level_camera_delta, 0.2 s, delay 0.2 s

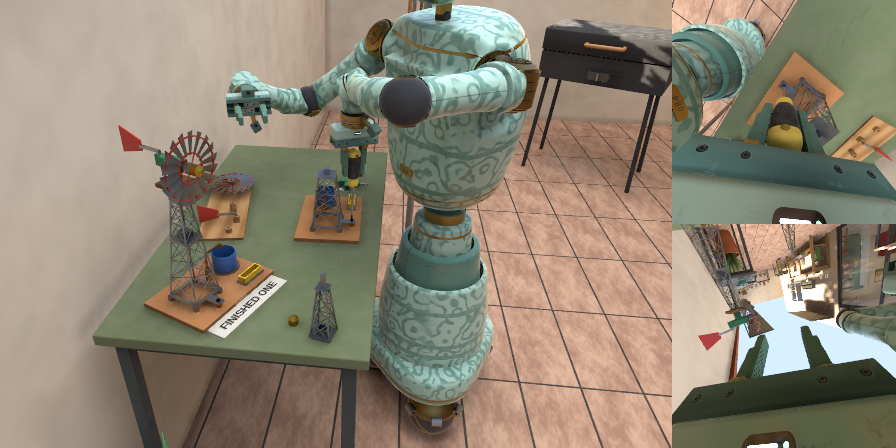R -198 422 1200, 25 7 -97, 97 0 25, 46. L 46 553 1194, 0 100 0, -95 0 -31, 33. Base. Camera 729, 0 51 86, 100 0 0

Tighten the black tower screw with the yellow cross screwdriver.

R500500500 L499501499500603499490 B500500500
